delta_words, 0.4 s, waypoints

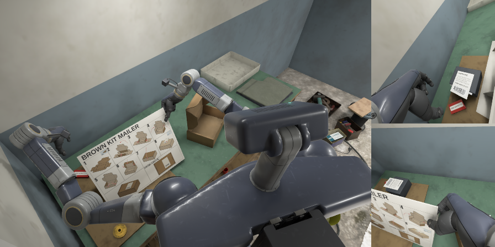R -107 777 743, -21 77 -60, -58 40 71, 0, tips 15 38 124, 17 51 125, 7 44 63, -10 41 56, -22 41 51. L -514 764 572, 0 100 0, 10 0 -99, 37, tips 15 -11 125, 15 -83 125, 7 -43 74, -9 -40 66, -21 -39 60. Base. Camera 1840, -1 74 67, 100 1 0

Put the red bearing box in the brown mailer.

R right 32 up 1 away 27 tipaway 1t501512496i502489496m500501499r500502499l500500500 L left 6 down 40 cw 2 open 1t500500500i500500500m500500500r500500500l500500500 B500500500
